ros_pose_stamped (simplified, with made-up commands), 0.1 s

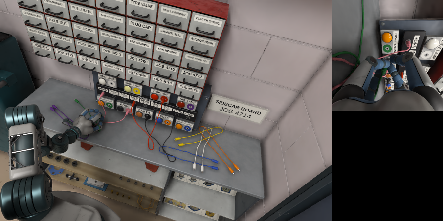R 586 251 771, 98 -15 -14, -1 -71 71, 0, tips 0 -4 154, 20 0 158, 0 8 155, -26 0 159. Base. Camera -96 -232 1644, 70 12 -70, 30 -94 14
pose: {position: {x: 0.5862, y: 0.2509, z: 0.7707}, orientation: {x: 0.716, y: 0.239, z: 0.585, w: 0.298}}
gripper: {position: 0.0000}
thumb: {thumb_x: 0.0000, thumb_y: -0.0043, thumb_z: 0.1537}
index: {index_x: 0.0201, index_y: 0.0000, index_z: 0.1576}
middle: {middle_x: 0.0000, middle_y: 0.0081, middle_z: 0.1546}
ring: {ring_x: -0.0261, ring_y: 0.0000, ring_z: 0.1593}
base: {forward: 0.0000, left: 0.0000, turn_left: 0.000}

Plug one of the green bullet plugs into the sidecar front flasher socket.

pose: {position: {x: 0.5646, y: 0.2597, z: 0.7786}, orientation: {x: 0.716, y: 0.238, z: 0.585, w: 0.299}}
thumb: {thumb_x: 0.0000, thumb_y: 0.0172, thumb_z: 0.1376}
index: {index_x: 0.0202, index_y: 0.0000, index_z: 0.1576}
middle: {middle_x: 0.0000, middle_y: -0.0180, middle_z: 0.1362}
ring: {ring_x: -0.0086, ring_y: 0.0000, ring_z: 0.1517}
